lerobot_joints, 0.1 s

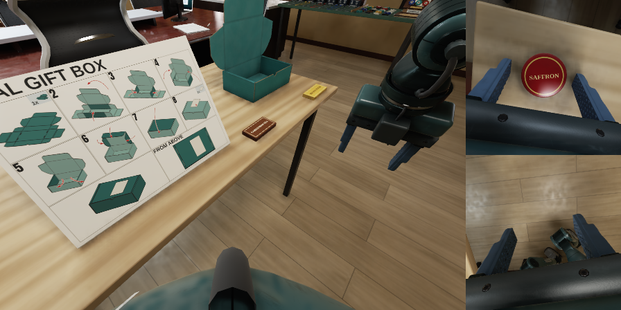R joints 118 60 -100 126 -82 96 -81, 380 -250 140, 16 -12 -98, -57 -82 1, 74. L joints 100 71 -113 44 96 -68 20, 456 720 17, 18 21 -96, 74 -68 -1, 80. Torso joints 264. Base. Head 0 44. Camera 111 0 396, 72 0 -69, 0 -100 0
{"right_j1.pos": 118.3, "right_j2.pos": 60.0, "right_j3.pos": -100.2, "right_j4.pos": 125.5, "right_j5.pos": -81.7, "right_j6.pos": 96.1, "right_j7.pos": -81.4, "right_grip.pos": 68, "left_j1.pos": 99.6, "left_j2.pos": 71.3, "left_j3.pos": -113.0, "left_j4.pos": 44.3, "left_j5.pos": 96.0, "left_j6.pos": -67.8, "left_j7.pos": 20.4, "left_grip.pos": 73, "t1.pos": 264.2, "forward.pos": 0.0, "left.pos": 0.0, "turn_left.pos": 0.0, "pan.pos": -0.1, "tilt.pos": 44.0}

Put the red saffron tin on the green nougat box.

{"right_j1.pos": 118.3, "right_j2.pos": 60.0, "right_j3.pos": -100.2, "right_j4.pos": 125.5, "right_j5.pos": -81.7, "right_j6.pos": 96.1, "right_j7.pos": -81.4, "right_grip.pos": 68, "left_j1.pos": 99.6, "left_j2.pos": 71.3, "left_j3.pos": -113.0, "left_j4.pos": 44.2, "left_j5.pos": 96.0, "left_j6.pos": -67.8, "left_j7.pos": 20.3, "left_grip.pos": 43, "t1.pos": 264.2, "forward.pos": 0.0, "left.pos": -0.1, "turn_left.pos": 0.0, "pan.pos": 0.0, "tilt.pos": 44.0}
